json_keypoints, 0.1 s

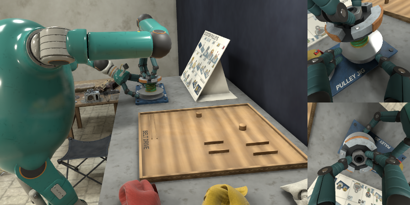R 491 -123 120, 0 -1 -100, 6 100 -1, 30, tips 0 -24 146, 12 22 146, -12 23 147. L 475 -72 42, 43 -72 -55, -90 -33 -28, 80, tips 0 49 145, 12 -48 147, -12 -48 147. Base. Camera -317 -1100 441, 60 72 -34, 75 -66 -7
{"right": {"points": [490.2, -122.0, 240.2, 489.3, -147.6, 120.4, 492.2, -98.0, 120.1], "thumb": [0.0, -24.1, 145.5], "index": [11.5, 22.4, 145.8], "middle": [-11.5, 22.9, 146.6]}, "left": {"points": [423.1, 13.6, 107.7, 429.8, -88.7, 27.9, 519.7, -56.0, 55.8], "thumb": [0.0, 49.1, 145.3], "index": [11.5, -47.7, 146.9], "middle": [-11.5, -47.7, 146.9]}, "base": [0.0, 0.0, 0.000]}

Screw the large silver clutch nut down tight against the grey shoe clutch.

{"right": {"points": [491.3, -122.1, 241.2, 490.8, -140.2, 121.3, 492.7, -105.3, 121.1], "thumb": [0.0, -15.1, 142.5], "index": [11.5, 17.4, 144.9], "middle": [-11.5, 16.9, 144.6]}, "left": {"points": [425.4, 12.8, 105.1, 436.0, -88.1, 25.2, 521.5, -55.9, 53.0], "thumb": [0.0, 44.9, 146.3], "index": [11.5, -47.8, 146.9], "middle": [-11.5, -47.8, 146.9]}, "base": [0.0, -0.2, 0.000]}
